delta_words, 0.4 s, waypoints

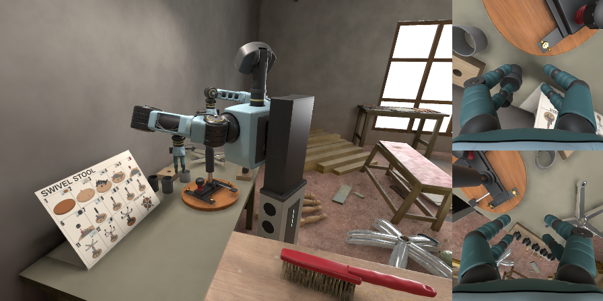R -84 337 1294, 0 100 0, -47 0 88, 51, tips 19 -34 131, 19 34 131, -19 34 131, -19 -34 131. L -247 508 1116, -2 100 0, 28 0 -96, 47, tips 19 32 131, 19 -32 131, -19 -31 131, -19 31 131. Base. Camera 670, 1 34 94, 100 -2 0

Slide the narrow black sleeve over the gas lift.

R right 0 close 1i500500500m500500500r500500500 L left 55 up 17 away 18 cw 12 tipleft 24 open 14t500508500i500492500m500492500r500508500 B500500500
